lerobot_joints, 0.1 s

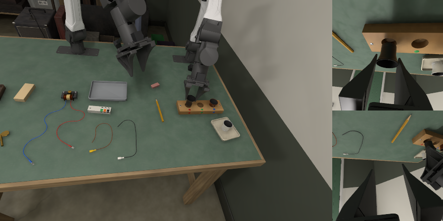R joints 41 11 90 37 91 1, 403 -6 1019, 51 42 -75, -63 77 0, 50. L joints 12 7 113 29 89 0, 432 218 923, 49 -12 -86, 22 98 0, 37. Camera 932 -14 1427, -64 18 -75, 10 98 15
{"right_j1.pos": 41.0, "right_j2.pos": 11.4, "right_j3.pos": 90.4, "right_j4.pos": 37.1, "right_j5.pos": 91.1, "right_j6.pos": 1.2, "right_grip.pos": 67, "left_j1.pos": 12.2, "left_j2.pos": 7.2, "left_j3.pos": 112.9, "left_j4.pos": 29.3, "left_j5.pos": 89.4, "left_j6.pos": -0.4, "left_grip.pos": 49}

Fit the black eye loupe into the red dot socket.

{"right_j1.pos": 41.0, "right_j2.pos": 11.4, "right_j3.pos": 90.4, "right_j4.pos": 37.1, "right_j5.pos": 91.1, "right_j6.pos": 1.2, "right_grip.pos": 67, "left_j1.pos": 12.2, "left_j2.pos": 7.6, "left_j3.pos": 113.5, "left_j4.pos": 28.3, "left_j5.pos": 89.4, "left_j6.pos": -0.4, "left_grip.pos": 45}
